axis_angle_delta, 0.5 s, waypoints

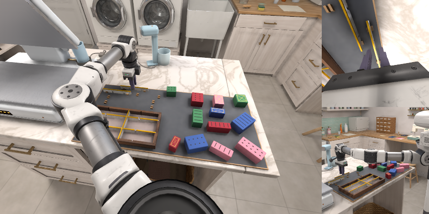R 840 249 927, 0 0 -100, 100 -1 0, 22. Base. Head 9 49. Camera 247 12 1451, 65 10 -75, 15 -99 0

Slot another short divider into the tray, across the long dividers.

position: -0.1 -0.1 -2.1; rotation: -0.07 -0.99 0.14 0.4; gripper: 0.3
base: 0.0 0.0 0.0
